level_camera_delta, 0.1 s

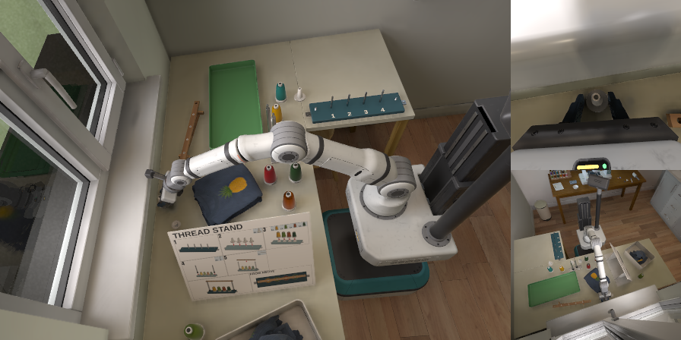R -469 1061 539, -60 80 2, 2 0 100, 44. Base. Camera 1907, -9 85 51, 99 11 0

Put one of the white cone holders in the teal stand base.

R496514501500500500500 B500500500
